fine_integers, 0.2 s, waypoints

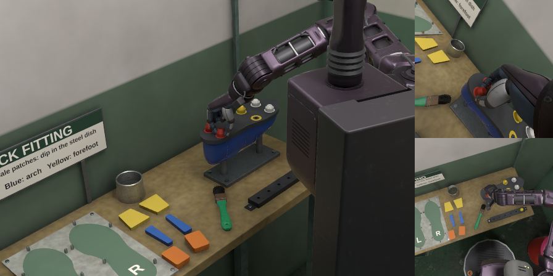R 469 80 160, 0 0 -100, 79 62 0, 8, tips 13 25 104, 14 55 105, 6 37 54, -8 33 49, -18 34 44. Base. Camera -838 569 959, 82 -28 -50, -35 -93 -5
46920,8003,16040,-13734,-28211,50,809,1258,2539,10396,1388,5529,10526,576,3688,5449,-813,3337,4911,-1800,3397,4386,0,0,0

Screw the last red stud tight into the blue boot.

46969,8022,16006,-20139,-24036,31,0,1420,3590,10096,1476,4459,10238,576,3788,5249,-813,3437,4811,-1800,3497,4286,-3,-4,0
